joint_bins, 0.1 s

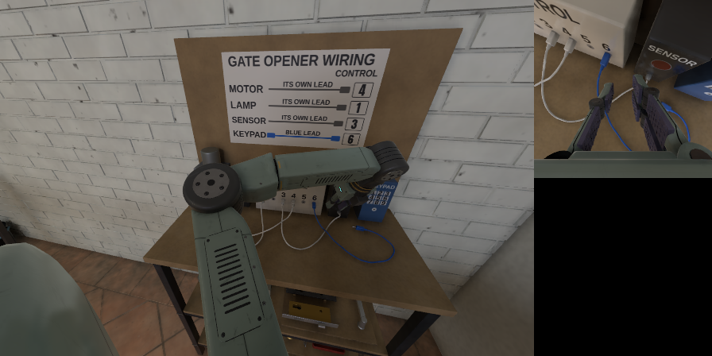R joints -66 113 79 108 96 93 -91, 756 147 119, 35 38 -85, 74 -67 0, 28. Torso joints 574. Base. Head 36 29. Camera 230 53 490, 71 51 -49, 58 -81 0

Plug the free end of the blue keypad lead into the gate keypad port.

142 131 134 121 125 136 110 60 128 128 128 128 128 128
